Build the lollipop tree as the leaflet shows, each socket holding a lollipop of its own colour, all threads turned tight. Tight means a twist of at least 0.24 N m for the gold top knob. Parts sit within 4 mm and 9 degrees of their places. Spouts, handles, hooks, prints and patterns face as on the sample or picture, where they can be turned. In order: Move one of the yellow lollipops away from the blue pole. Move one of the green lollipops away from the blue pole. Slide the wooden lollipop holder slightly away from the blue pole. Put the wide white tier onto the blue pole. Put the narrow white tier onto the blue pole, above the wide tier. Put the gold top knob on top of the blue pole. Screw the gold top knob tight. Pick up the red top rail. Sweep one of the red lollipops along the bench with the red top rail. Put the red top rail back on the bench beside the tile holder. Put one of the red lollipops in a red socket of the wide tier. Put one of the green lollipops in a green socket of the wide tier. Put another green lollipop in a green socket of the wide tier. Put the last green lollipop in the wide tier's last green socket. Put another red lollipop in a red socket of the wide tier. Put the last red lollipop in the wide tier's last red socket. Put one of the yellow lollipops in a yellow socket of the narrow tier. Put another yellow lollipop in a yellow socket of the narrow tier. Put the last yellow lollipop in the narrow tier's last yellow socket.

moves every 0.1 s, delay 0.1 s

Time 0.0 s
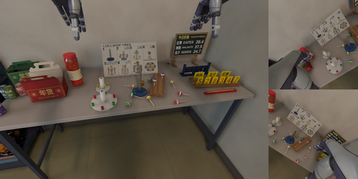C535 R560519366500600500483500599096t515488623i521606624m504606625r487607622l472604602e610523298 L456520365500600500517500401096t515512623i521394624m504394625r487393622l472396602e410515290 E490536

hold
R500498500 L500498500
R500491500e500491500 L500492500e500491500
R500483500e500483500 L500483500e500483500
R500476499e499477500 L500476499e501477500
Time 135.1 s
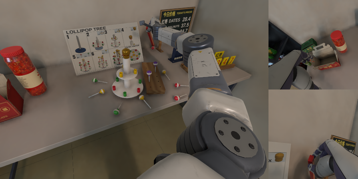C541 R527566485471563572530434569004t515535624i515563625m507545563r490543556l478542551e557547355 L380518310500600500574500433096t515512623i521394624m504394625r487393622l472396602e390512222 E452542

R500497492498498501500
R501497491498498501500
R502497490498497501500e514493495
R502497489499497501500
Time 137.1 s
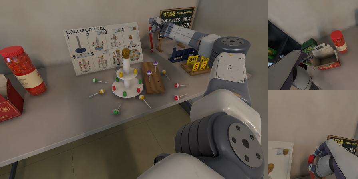C541 R530564471458565563522440577004t515535624i515563625m507545563r490543556l478542551e578546346 L380517310500600500574500433096t515512623i521394624m504394625r487393622l472396602e390512222 E452542

R504500489500496500500
R504499488500496500500
R505500487500496501500
R506500486500495501500
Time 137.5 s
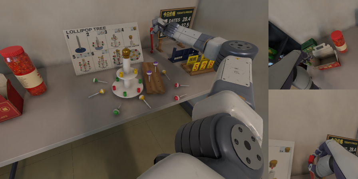C541 R531564466455565561518440578004t515535624i515563625m507545563r490543556l478542551e583548343 L380517310500600500574500433096t515512623i521394624m504394625r487393622l472396602e390512222 E452542

R506500485500494500500
R506499484500495500500
R506500484500495500500
R506500484500496500500
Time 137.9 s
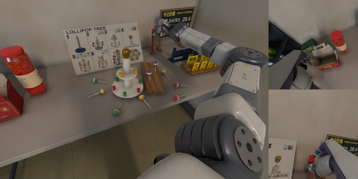C541 R533564460450565557513440579004t515535624i515563625m507545563r490543556l478542551e589552339 L380517310500600500574500433096t515512623i521394624m504394625r487393622l472396602e390512222 E452542

R505500484500496500500
R504499483500496500500
R504499484500496500500t505537480i508461478
R505500483500496500500
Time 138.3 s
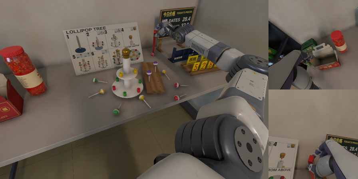C541 R535564453447565554509441580004t515535624i515563625m507545563r490543556l478542551e594556334 L380517310500600500574500433096t515512623i521394624m504394625r487393622l472396602e390512222 E452542

R505499483500496501500
R504499483500497501500
R503500484499497500500
R503500485
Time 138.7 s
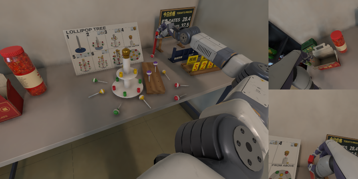C541 R537563446443565551505441580004t515535624i516563625m507545563r490543556l478542551e598560329 L380517310500600500574500433096t515512623i521394624m504394625r487393622l472396602e390512222 E452542

R503499486500497500500
R503499488
R503499489500498500500
R502499490500498500500
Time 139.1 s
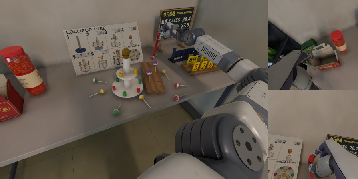C541 R538563440442565549502441581004t515535624i516563625m507545563r490543556l478542551e601563325 L380517310500600500574500433096t515512623i521394624m504394625r487393622l472396602e390512222 E452542

R502500491500498500500
R502500492e502506496
R501499494499499500500e502506495
R501499497
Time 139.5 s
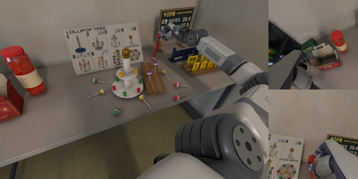C541 R539563436441565548500441581004t515535624i516563625m507545563r490543556l478542551e603565322 L380517310500600500574500433096t515512623i521394624m504394625r487393622l472396602e390512222 E452542

hold
R500500500
hold
R500499500
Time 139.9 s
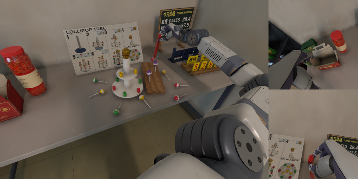C541 R539563436441566547500442581004t515535624i516563625m507545563r490543556l478542551e603565321 L380517310500600500574500433096t515512623i521394624m504394625r487393622l472396602e390512222 E452542

R500495500
R500489501
R501483501501500500500
R502477499501501500500
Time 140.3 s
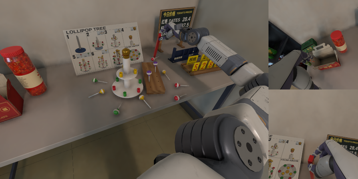C541 R539561436441566547500442581004t515535624i516563625m507545563r490543556l478542551e603565322 L380517310500600500574500433096t515512623i521394624m504394625r487393622l472396602e390512222 E452542

R504472493501503500500
R504469485502505500500
R508467476503508499500e505510490
R512467470503511499500e506513487
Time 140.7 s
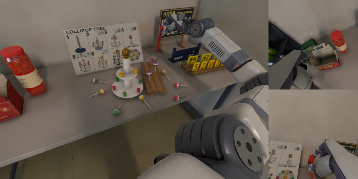C541 R541550433443565550503441580004t515535624i516563625m507545563r490543556l478542551e603564321 L380517310500600500574500433096t515512623i521394624m504394625r487393622l472396602e390512222 E452542

R520470467503514499500t506537480e506515485
R526475466502517499500
R530481468502519500500
R532486471502519500500
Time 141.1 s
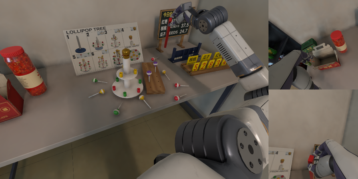C541 R549538420455564562517438576004t515535624i516563625m507545563r490543556l478542551e606570315 L380518310500600500574500433096t515512623i521394624m504394625r487393622l472396602e390512222 E452542

R535491475501519499500e504511487
R538494479501519499500e503511488
R541496482501518499500e503509488
R543500486500517499500e504507487
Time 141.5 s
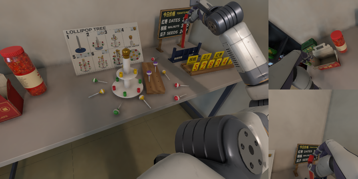C541 R564533410474562574537436567004t516535624i516563625m507545563r490543556l478542551e608575309 L380518310500600500574500433096t515512623i521394624m504394625r487393622l472396602e390512222 E452542

R547502488500517499500e504507486
R548504491500516499500e503507486
R549507494500515499500e503508485
R549509496501515499500e502508486
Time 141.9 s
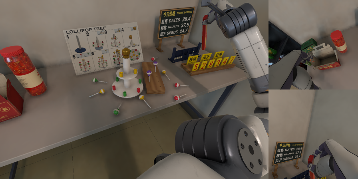C541 R583534404493562578552435556004t516535624i516563625m507545563r490543556l478542551e609578303 L380517310500600500574500433096t515512623i521394624m504394625r487393622l472396602e390512222 E452542

R548513497501514498500e502509485
R547518498500513497500e502510483
R542525499500511497500e501512482
R536532500500510496500e499515481
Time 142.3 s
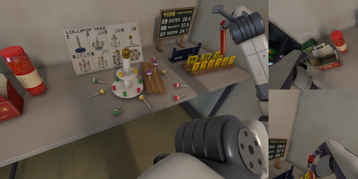C541 R604539403510561578560434544004t516535624i516563625m507545563r490543556l478542551e610582297 L380517310500600500574500433096t515512623i521394624m504394625r487393622l472396602e390512222 E452542

R527540501500507495500
R519546501499504493500
R511548501497500491500
R505545500494495488500
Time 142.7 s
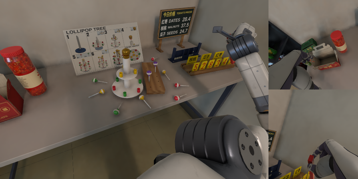C541 R617555403523561576560430538004t516535624i516563625m507545563r490543556l478542551e609589288 L380518310500600500574500433096t515512623i521394624m504394625r487393622l472396602e390512222 E452542

R501537499492492487500
R498528498491490487500
R495521498490489488500
R494518498489489488500
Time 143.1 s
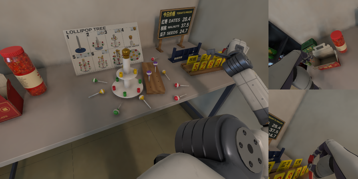C541 R618571403526564572543425551004t516535624i516563625m507545563r490543556l478542551e610589279 L380517310500600500574500433096t515512623i521394624m504394625r487393622l472396602e390512222 E452542

R494515499489490488500
R493514499489490488500
R493514499489490488500
R493514499489491488500
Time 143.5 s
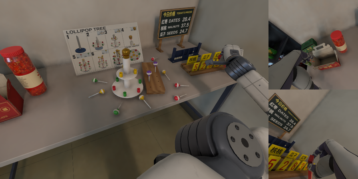C541 R616579402528571565521429568004t516535624i516563625m507545563r490543556l478542551e615578274 L380518310500600500574500433096t515512623i521394624m504394625r487393622l472396602e390512222 E452542

R493514499488491488500
R493514500488491488500
R493514500488492488500
R493515500488493487500
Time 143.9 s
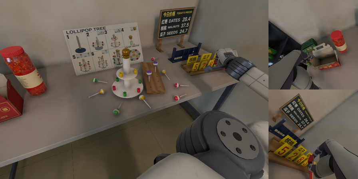C541 R613585401532576557500440580004t516535624i516563625m507545563r490543556l478542551e618564274 L380518310500600500574500433096t515512623i521394624m504394625r487393622l472396602e390512222 E452542

R493515500488493487500
R493515500487493487500e500472514 Le500500499
R494516500487494487500e499474515
R494517500488495487500
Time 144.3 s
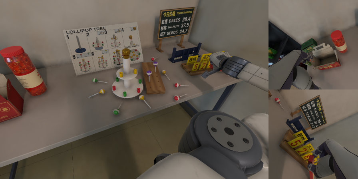C541 R611591401542578546481457588004t516535624i516563625m507545563r490543556l478542551e619551278 L380518310500600500574500433096t515512623i521394624m504394625r487393622l472396602e390512222 E452542

R494518500488496486500
R494519501489496486500
R495520501490497486500
R496521500490497486500
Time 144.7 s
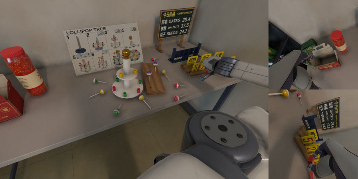C541 R609599401554576536469478592004t516535624i516563625m507545563r490543556l478542551e618543286 L380518310500600500574500433096t515512623i521394624m504394625r487393622l472396602e390512222 E452542

R496520500492498487500
R497519500494499488500
R498517500496500490500
R499516500498500492500
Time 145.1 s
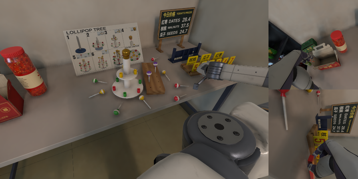C541 R607608401567568529463496593004t516535624i516563625m507545563r490543556l478542551e616541295 L380518310500600500574500433096t515512623i521394624m504394625r487393622l472396602e390512222 E452542

R499512500500500494500
R499509500501500496500
Rt504537481
R499501500
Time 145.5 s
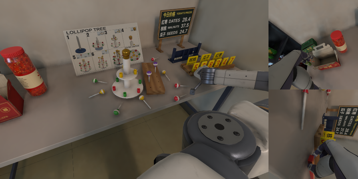C541 R607613401573562529463500593004t516535624i516563625m507545563r490543556l478542551e615543299 L380518310500600500574500433096t515512623i521394624m504394625r487393622l472396602e390512222 E452542

hold
hold
Rt502520493i504478492
Rt501500500i500499500
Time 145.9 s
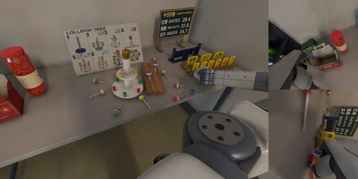C541 R607613401573562529463500593004t515535624i516563625m507545563r490543556l478542551e615543299 L380518310500600500574500433096t515512623i521394624m504394625r487393622l472396602e390512222 E452542

Rt500498500i499502500
Rt500497500i499504500
Rt500488500i499510500m500499503r500499502l500499501
Rt500487500i499511500m500499506r500496504l501497503
